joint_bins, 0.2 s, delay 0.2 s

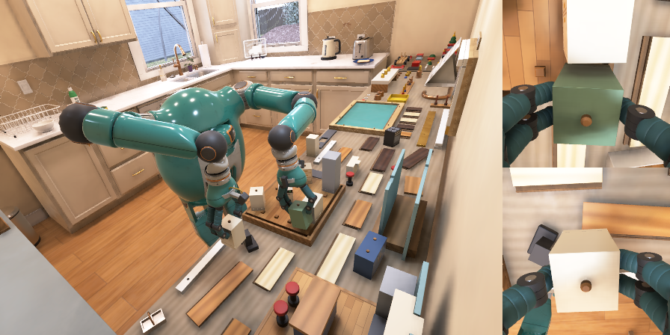R joints 121 64 -109 96 -64 72 -57, 491 -213 163, 1 0 -100, 25 -97 0, 43, tips 0 -30 145, 12 29 147, -12 29 146. L joints 96 28 -70 76 -102 91 82, 542 3 109, 18 4 -98, 95 25 18, 43, tips 0 30 145, 12 -30 147, -12 -30 147. Torso joints 477. Base. Camera 966 -454 639, -70 50 -51, 64 76 -13

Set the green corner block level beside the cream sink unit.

128 128 128 128 128 128 128 55 128 128 128 128 128 128 128 128 128 129 125 130 115 133 131 121 55 128 128 128 128 128 128 128 128 128 128 128 128 128
